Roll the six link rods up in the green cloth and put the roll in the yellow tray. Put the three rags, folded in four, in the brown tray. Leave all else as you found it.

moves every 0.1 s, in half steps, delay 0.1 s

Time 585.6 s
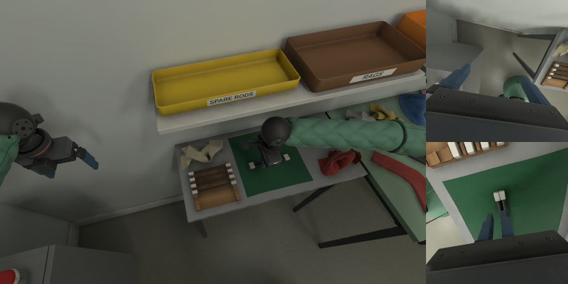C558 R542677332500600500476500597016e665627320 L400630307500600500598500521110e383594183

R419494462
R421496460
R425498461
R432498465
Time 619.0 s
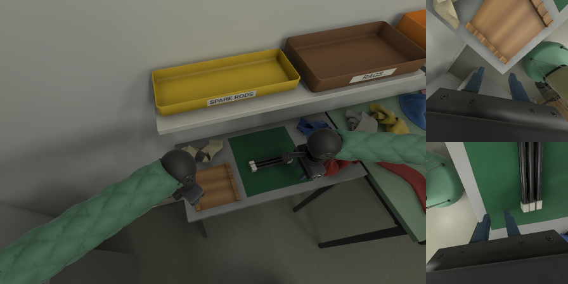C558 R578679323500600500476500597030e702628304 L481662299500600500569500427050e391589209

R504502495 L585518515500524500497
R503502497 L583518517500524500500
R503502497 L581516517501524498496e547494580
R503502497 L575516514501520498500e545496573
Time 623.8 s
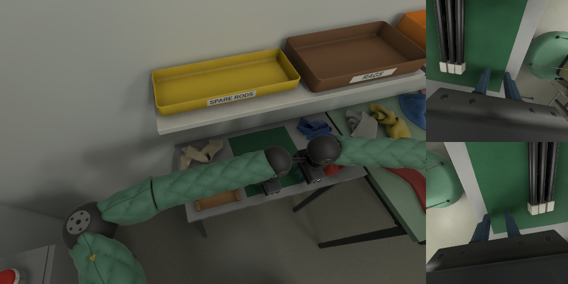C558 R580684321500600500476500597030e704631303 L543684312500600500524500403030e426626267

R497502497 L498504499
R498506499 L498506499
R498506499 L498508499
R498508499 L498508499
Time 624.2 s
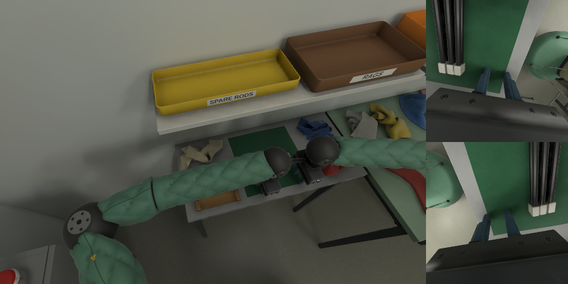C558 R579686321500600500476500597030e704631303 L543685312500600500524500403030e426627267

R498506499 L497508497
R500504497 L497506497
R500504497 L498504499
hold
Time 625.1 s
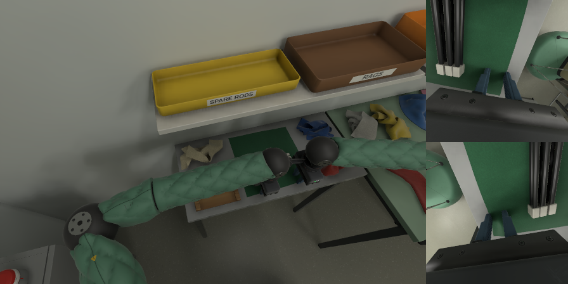C558 R579687322500600500476500597021e704632303 L543687313500600500524500403028e426628267

R498502506 L496502505502500501490
R498502506500500500490 L496502505500500500491
R498502506501500498492 L496502505500500500496
R498502506501500498495 L496502505500500500495
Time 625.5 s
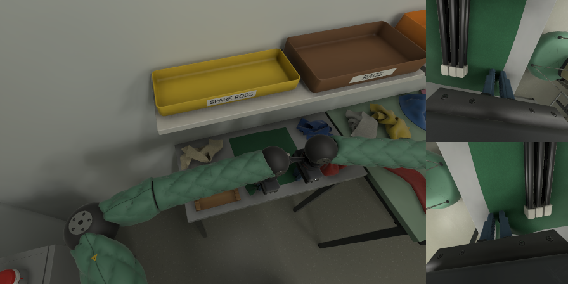C558 R579687323500600499476501597008e703632304 L542687314500600500524500403008e426628267

R498502506 L496502505
R499502504500500500495 L497502503
L497502503
hold
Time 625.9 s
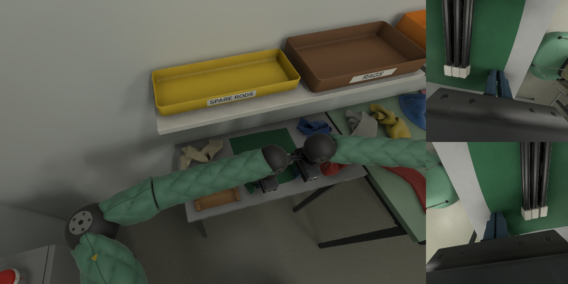C558 R578687324500600499476500597002e702632304 L542687315500600500524500403006e426628267

R500502500 L498502499500500500490
hold
hold
hold
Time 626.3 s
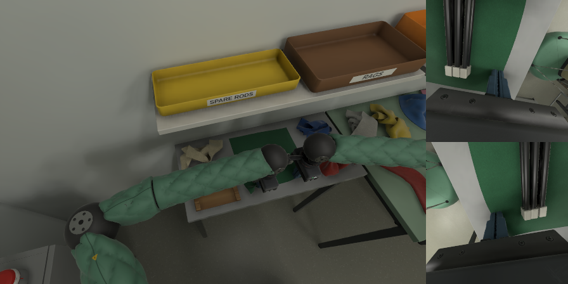C558 R578687325500600499476500597002e702632304 L542687316500600500524500403001e426628267

R500500497 L498500496
R501496496 L500496494
R502492494 L499492492
R502488491 L499488492
R501486490 L499486489
R502488489 L499488489
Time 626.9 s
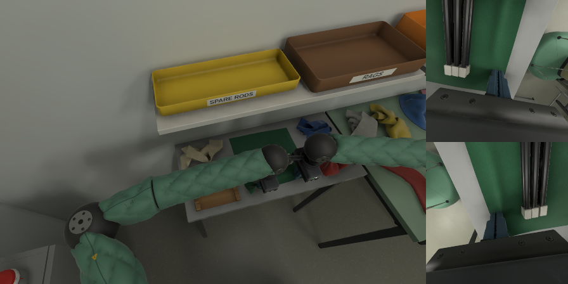C558 R579685324500600500476500597002e703632304 L542685315500600500524500403001e426627267

R503492487 L500492487
R503492484 L503494484
R504494480 L504494480
R504494477 L504494477
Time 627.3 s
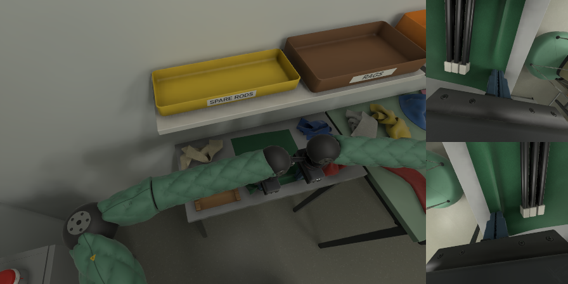C558 R579684322500600500476500597002e704631303 L543684312500600500524500403001e426627267

R505494476 L503494476
R504494477 L503494476
R503494481 L503494481
R502494489 L502494489
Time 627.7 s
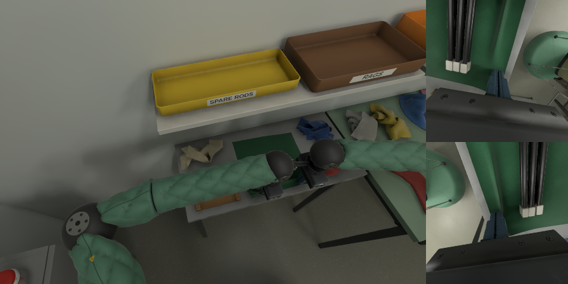C558 R580683317500600500476500597002e705631302 L544683308500600500524500403001e425627267

R501490496 L500492494
R499488502 L497488500
R496484505 L496482505
R496482507 L495480509
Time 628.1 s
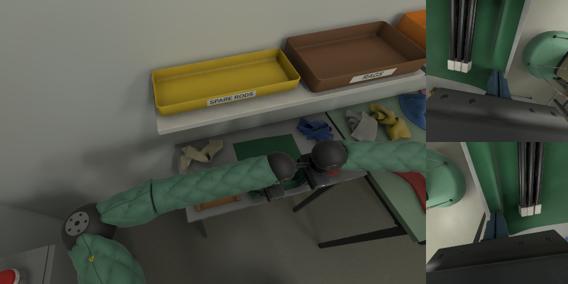C558 R581682316500600500476500597002e705630302 L544682307500600500524500403001e425626267

R496480510 L496482510
R497480513e489490506 L495482512
R495482515 L494484513
R495484515497498500500 L494486513497500500500
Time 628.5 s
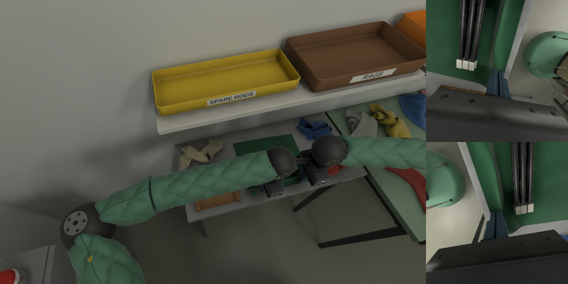C558 R580678319500600500477500597002e704628303 L544678310500600500524500403001e425624267

R495486515494498498500 L494488516493500499500
R494486519491500498500 L494486519491500498500
R494488519491500498500 L493488518491500498500
R494492519491500498500 L493490518491500498500
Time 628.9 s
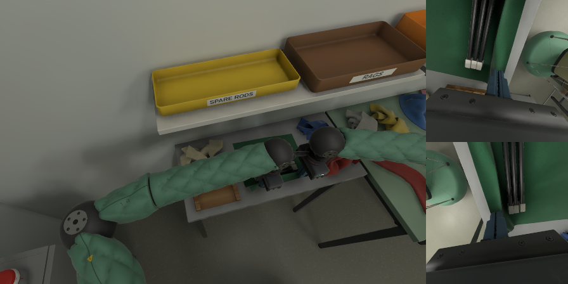C558 R579676323501600495476505597002e702628304 L543676314501600495524495403001e426624268

R496494517490500496500 L494494516491500498500
R496498517490500496500 L493498518489500498500
R494500516490500496500 L494500516489500498500
R494500516490500496500 L493500518489500498500
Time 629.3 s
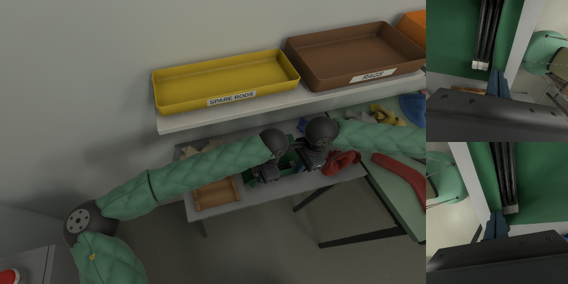C558 R578676327502599487476513596002e699628306 L541676318503599487524487404001e428625269

R495500515490500496500 L494500516490500496500
R495500515490500496500 L495500512490500496500
R495502512490500496500 L495502512490500499500
R496504510490500496500 L496504510490500499500
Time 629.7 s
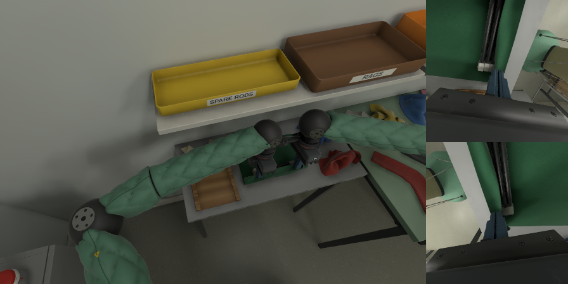C558 R577676331504598480477521595002e695629308 L541676321505598480523479405001e429627270

R498506509490500496500 L496508510489500498500
R496508510490500496500 L496508507490500496500
R496506507491500498500 L495508506491500498500e512512508
R497504503493500496500 L496504505494500498500e509506508
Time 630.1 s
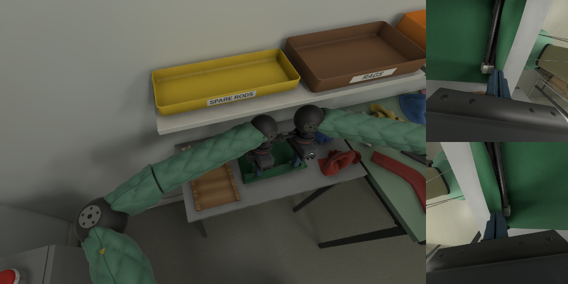C558 R576678333506596472477528593002e693630309 L540678324507596472523472407001e431629271

R500500500e486508507
R500502497498500499500e490508505
L498492499500500500500
hold
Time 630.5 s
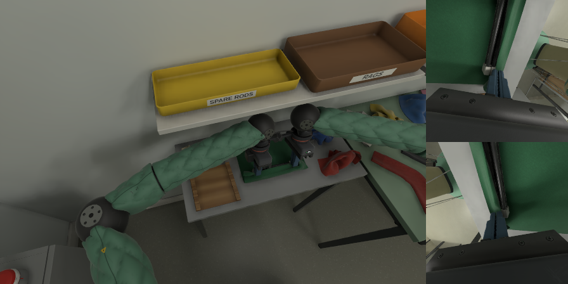C558 R576679333507595470478531592002e692630310 L540679325507595470523470407001e431629271

R498498499
R498498499500500500510 L498498499500500500510
R498496499503500500508 L498496499502500501508
R500494500504500501514 L498494499504500501515
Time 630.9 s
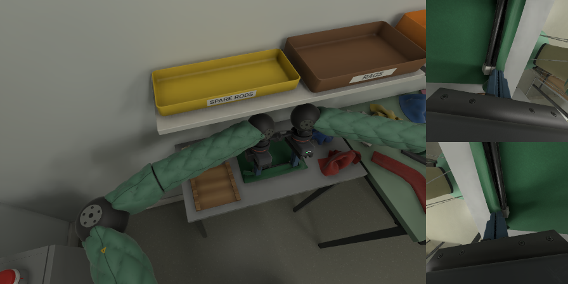C558 R576679333507595470478531592002e692630310 L540679324507595470523469408001e431629271

R499492502509500502500 L500494500509500502500
R499492502511500502519 L499494502510500504520
R497492500511498502500 L499494502511500502500
R497494500513500503532 L497494500513500503512
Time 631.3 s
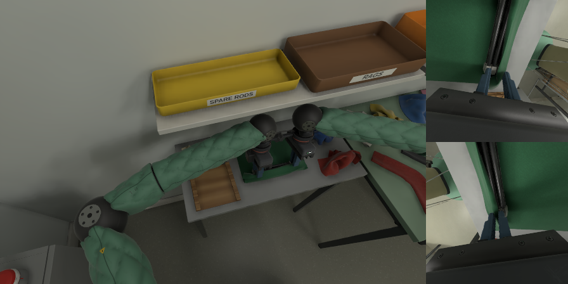C558 R576678334506597475477526594009e693629309 L540678325506597475523474406029e430628271

R497494500513500503500 L498494499514500502500
R498492499515500505521 L498492499516500503513
R498492496516500503500 L497492497516500503500
R500494497516500503512 L498494496515500505512
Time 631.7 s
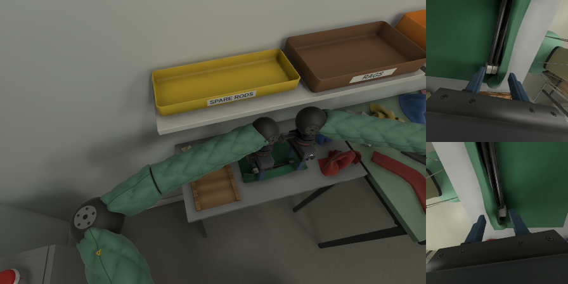C558 R576677334503599485476515596054e696628308 L540678325503599486524485404054e429625269

R500494497513500503500 L500494497513500503500
R500496497510500504500 L500496497510500504500
R498496496507500501500 L500496497507500501500
hold
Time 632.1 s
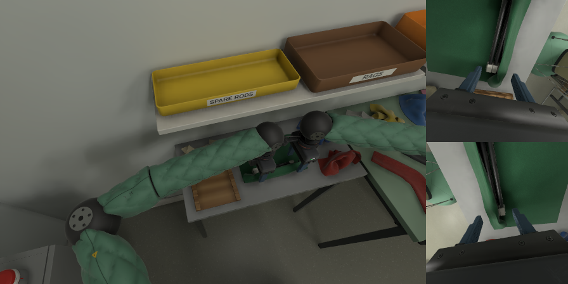C558 R576677334501600494476506597066e698628307 L540677325501600494524494403066e428624269

hold
hold
R498504499502500501500 L498506499502500501500
R498512499504500501500 L498514499504500501500
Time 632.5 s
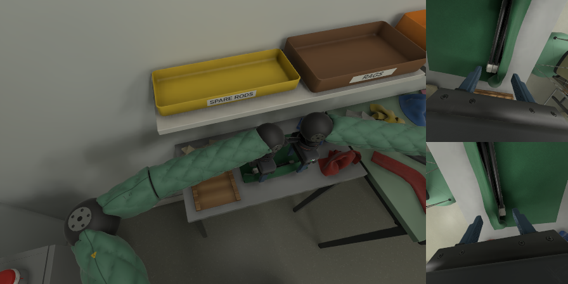C558 R576677334501600495476505597066e698628307 L540677325501600495524495403066e428624269

R498518499504500501500 L498518499504500501500
R498520499506500502500 L498518499504500501500
R500516500506500502500 L497516500506500502500
R500512500504500501500e496502502 L497512500
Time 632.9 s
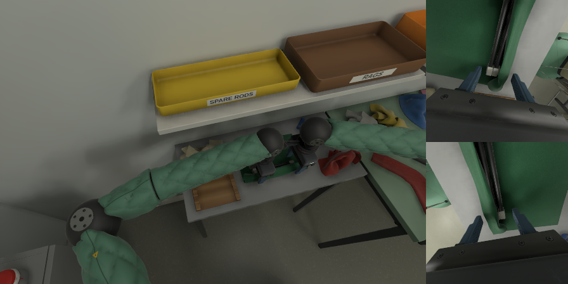C558 R576681334500600498476501597066e699630306 L540681325500600498524498403066e428626269

R497504503503500500500e490500505 L497504503503500500500
R496498505 L498498506
R496496507 L498496509
R496496510 L498496509
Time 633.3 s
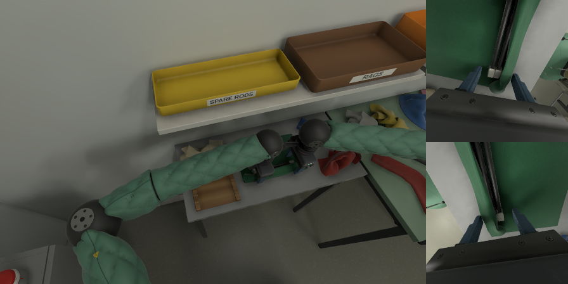C558 R576683335500600500476500597066e699630306 L539683326500600500524500403066e427626269

R496492507 L496492507
R496488505 L496488505
R497486503 L497486503
R497486503 L497486503
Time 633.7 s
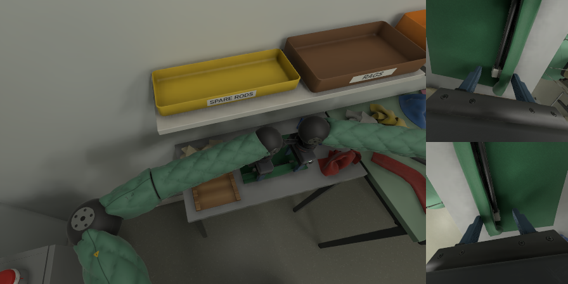C558 R575681337500600500476500597066e698629307 L539681328500600500524500403066e428626269

R496490507 L498490506
R496494510 L496494510
R495496512 L495496512
R495494512 L495496512
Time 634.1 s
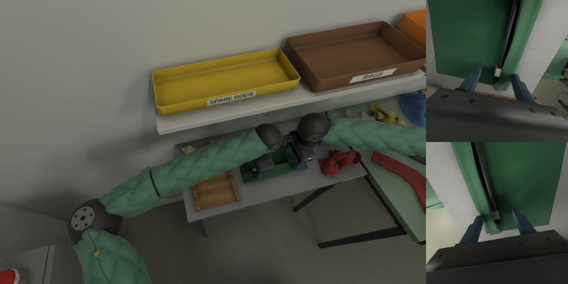C558 R575680339500600500476500597066e697629307 L539680330500600500524500403066e428625269

R495494512 L495496512
R494496513 L494496513
R494498516 L494498516e508500507
R494498516 L494498516
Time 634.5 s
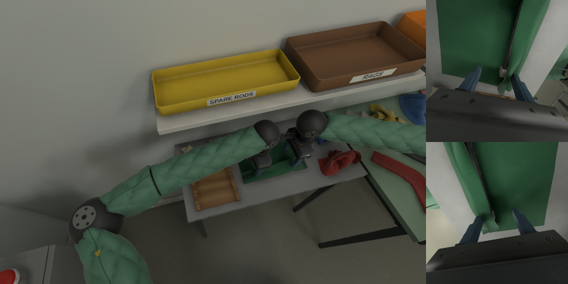C558 R574680343500600500476500597066e695629308 L538680334500600500524500403066e429625270

R496496517 L494496516
R496496517 L494496516
R494496516 L494498516
R494498513 L495498515
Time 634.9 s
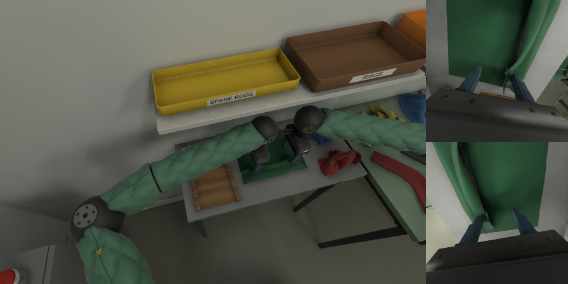C558 R573680346500600500476500597066e694629309 L537680337500600500524500403066e430625270

R495496512 L496498510
R496496507 L498498506
L497496503
L499496502
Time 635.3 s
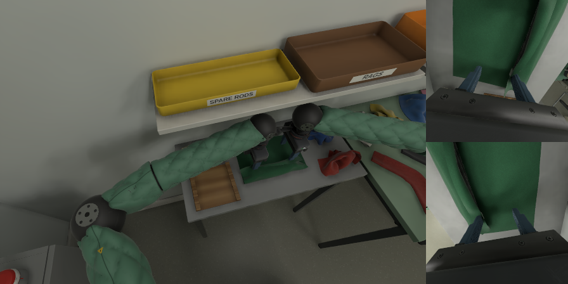C558 R573680349500600500476500597066e693629309 L536680339500600500524500403066e430625271

hold
L500498497
hold
hold
hold
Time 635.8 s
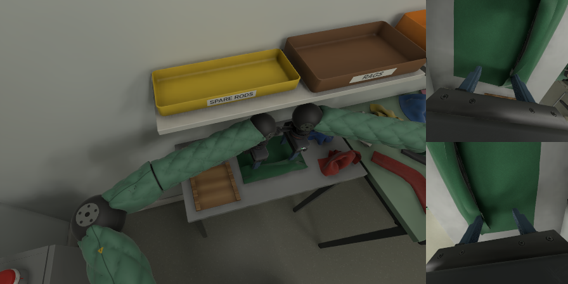C558 R573680349500600500476500597066e693629310 L536680340500600500524500403066e430625271

R497498503 L497498503
R496498507 L496498507
R496500510 L496500510
R496500510e486500507 L498500509
R496502507 L496502507
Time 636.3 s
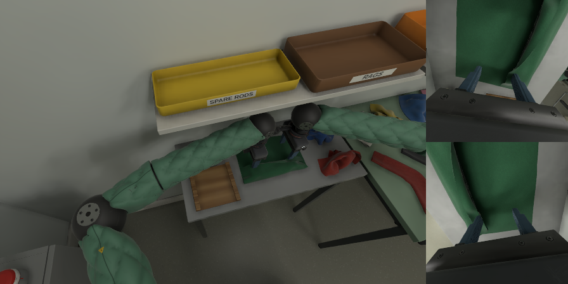C558 R572681351500600500476500597066e692629310 L536681342500600500524500403066e431625271

R496504507 L496504507
R498508506 L498508506
R499510504 L499510504
R497512503 L497510503
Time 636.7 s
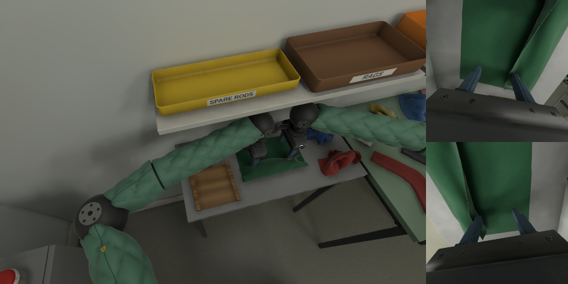C558 R572682352500600500476500597066e691629310 L535682343500600500524500403066e431626272

R497510503 L496510505
R497508503 L497508503
R497508503500500500495 L497506503500500500495
R497502503 L497502503
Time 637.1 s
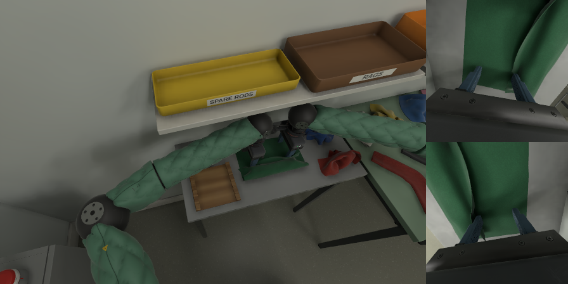C558 R571685354500600500476500597066e690631311 L535685344500600500524500403066e432627272

R497496503500500500490 L497498503500500500489
R497492503 L497494503
R497492503501500498494 L497492503501500498495
R497492503 L497492503
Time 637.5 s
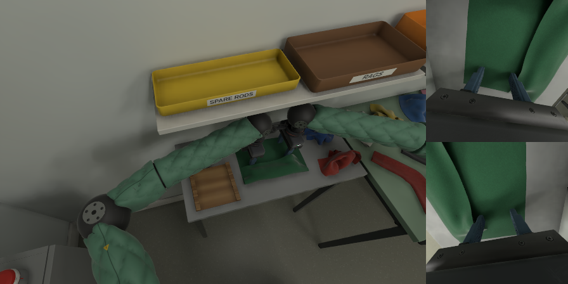C558 R571685355500600500476500597050e690631311 L535685346500600500524500403050e432627272

hold
R497494500 L500494500
hold
L498496499
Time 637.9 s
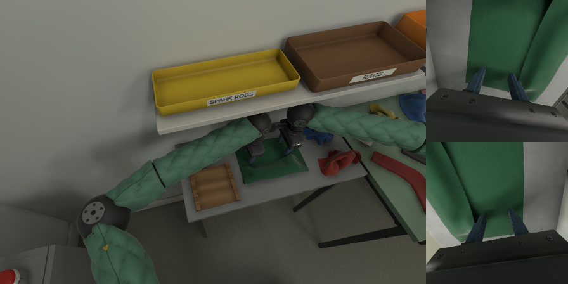C558 R571684355500600500476500597050e689630311 L535684346500600500524500403050e432627272

hold
hold
R498496506500500500493 L496496507500500500493
R495496515500500500485 L494496519500500500485
R493498523 L492498528
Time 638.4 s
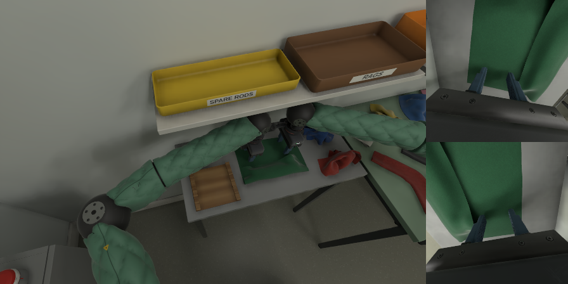C558 R571684357500600500476500597035e688630312 L534684348500600500524500403035e433627273

R492498528500500500493 L491498532500500500493e518500513
R492498528 L490496533
R492496525500500500492 L491496532502500501492
R493496520 L492498525
